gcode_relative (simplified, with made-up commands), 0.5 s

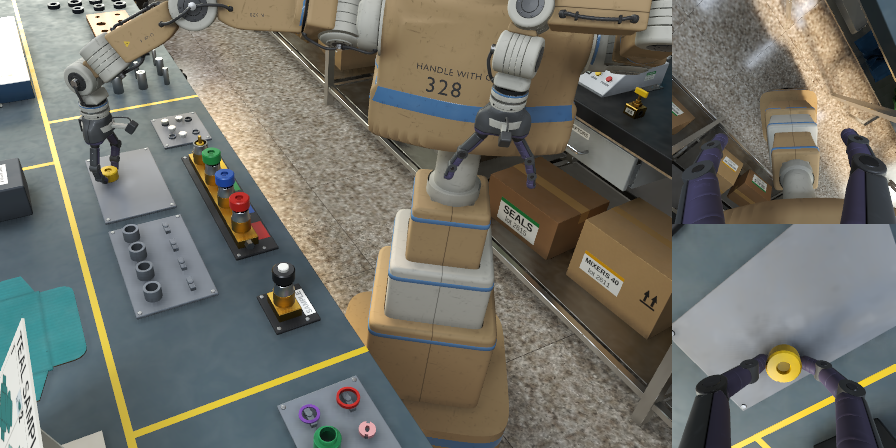R 170 -781 19, 0 0 -100, 100 -3 0, 33, tips 0 -25 146, 0 25 147. L 282 31 193, 0 0 -100, 0 -100 0, 126, tips 0 75 146, 0 -74 147. Base. Camera 1257 -131 828, -77 -9 -63, -15 99 4

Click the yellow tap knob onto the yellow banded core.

T1 G91 G1 X-7.3 Y16.4 Z28.9 A0.0 B0.0 C0.0 S18.0
T2 G91 G1 X0.3 Y0.1 Z0.0
